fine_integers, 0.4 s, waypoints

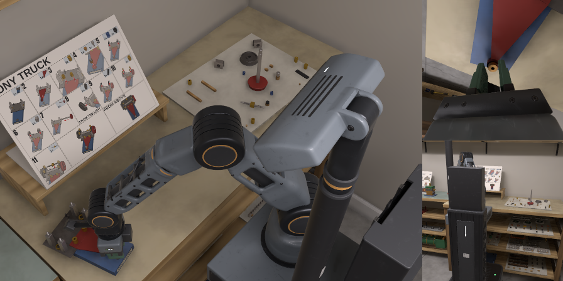R 379 314 55, 0 0 -100, 70 -71 0, 24. Base. Camera -205 616 1186, 43 -49 -76, -75 -66 0
37904,31446,5523,29026,11926,20,2374,0,0,0

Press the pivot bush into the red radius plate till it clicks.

37902,31460,5109,29018,11927,32,2600,1,1,-3
